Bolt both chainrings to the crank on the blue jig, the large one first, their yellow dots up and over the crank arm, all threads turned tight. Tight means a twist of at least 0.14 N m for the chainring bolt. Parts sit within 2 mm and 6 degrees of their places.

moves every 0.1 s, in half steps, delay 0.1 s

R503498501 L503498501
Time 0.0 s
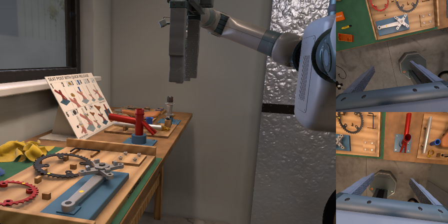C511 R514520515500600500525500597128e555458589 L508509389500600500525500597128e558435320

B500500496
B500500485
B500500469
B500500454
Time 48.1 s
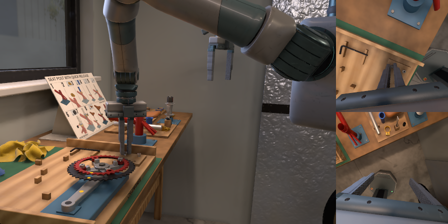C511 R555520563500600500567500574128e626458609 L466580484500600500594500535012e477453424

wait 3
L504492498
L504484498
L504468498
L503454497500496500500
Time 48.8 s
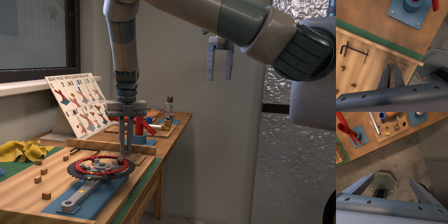C511 R555520563500600500567500574128e626458609 L466577484500600500594500535012e477452423

L501448488500478500500
L501450473500452500500e510480460
L502442453500418500500e515476438
L504434437500388500500e523466426
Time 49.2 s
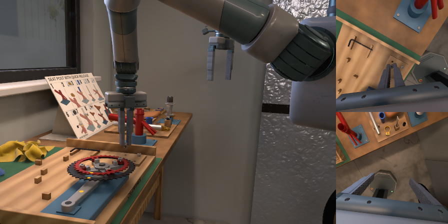C511 R555520563500600500567500574128e626458609 L466570481500600500583500555012e480447416

L503436421500368500500e532454426
L504448412500360500500e536452430
L503468402500358500500e539456436
L504484395499358498500
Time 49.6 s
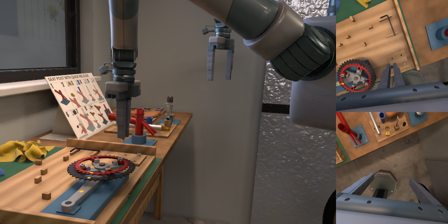C511 R555520562500600500567500574128e626458609 L466561467500600501521499598012e486439402

L504494390499358498500
L503498388499358498500
L505498387497358499500e541460461
L504498390498358501500e542456472
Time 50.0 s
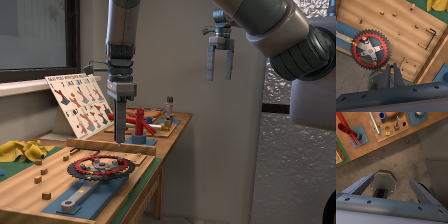C511 R555520562500600500567500574128e626458609 L467560446500600501435499576011e493434391

L504498390498358501500e543452482
L504498390500358500500e541454488
L504500390500358500500
L504504395500362500500
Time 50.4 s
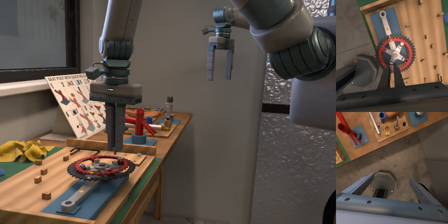C511 R555520563500600500567500574128e626458609 L467561428500600501400500504011e500426388

L503510415497382499500e515472524
L503516439497408499500e502482537
L502514466498444501500e493492536
Le491498524
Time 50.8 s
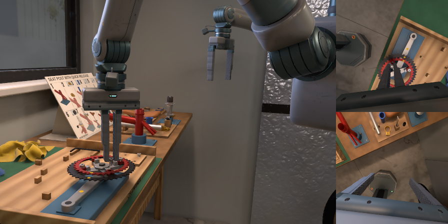C511 R555520563500600500567500574128e626458609 L467563418500600500410500457012e502422391

L502502495
L504500498500498500500
hold
hold
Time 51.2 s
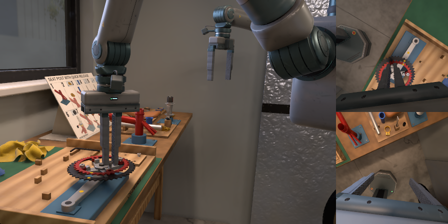C511 R555520562500600500567500574128e626458609 L467564417500600500412500453012e502422392

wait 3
L501500502
L502502504502500499500
L500506504
L502510504
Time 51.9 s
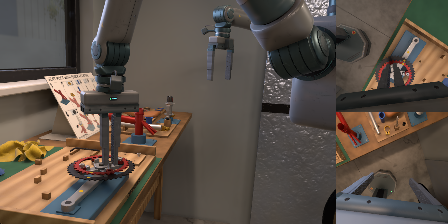C511 R555520563500600500567500574128e626458609 L467564418500600501412500453012e501423392

L503512501
L503512501
L503512501
L503510501
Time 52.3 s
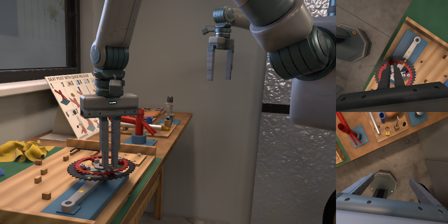C511 R555520563500600500567500574128e626458609 L467567418500600501412501453012e500424393

hold
hold
hold
L503500501498516501500
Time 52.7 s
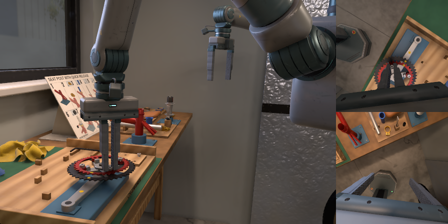C511 R555520563500600500567500574128e626458609 L467568418500600501412501453011e499425393

L502500499499536503500
L502500499499574503500
L502500499501608502500e503530439
L502500499500632500500
